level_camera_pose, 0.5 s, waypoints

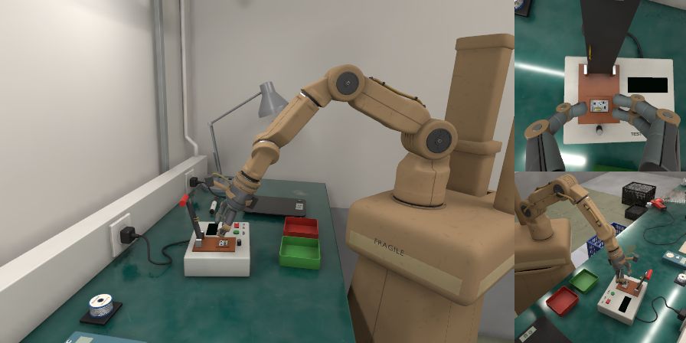R -82 330 695, -46 89 4, -8 -9 99, 28, tips 0 -22 108, 10 21 109, -10 20 109. Camera 422, 1 25 97, 100 -3 0
R480582424454589504492491599028t500500500i500500500m500500500

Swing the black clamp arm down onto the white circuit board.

R466557423433574497496500600029m500501500
